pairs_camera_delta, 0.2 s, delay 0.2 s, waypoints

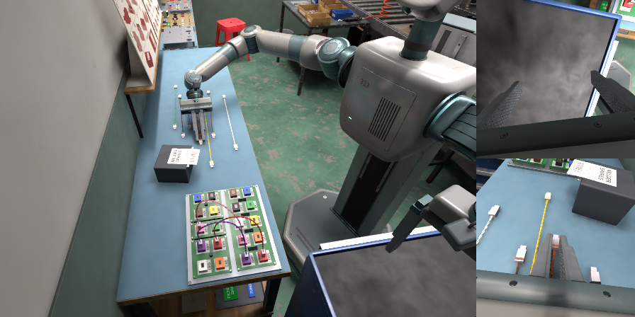R -153 -81 1077, 15 97 -18, -98 13 -12, 13. L 312 198 432, 1 72 70, -47 -61 63, 128. Base. Camera 1509, -1 -72 -70

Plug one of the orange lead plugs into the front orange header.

R: position x=+1 y=-4 z=-6 rotation rx=+0.1 ry=+0.1 rz=-0.1 grip=-13 | L: position x=+0 y=+0 z=+0 | base forward=+0 left=+0 turn_left=+0.0
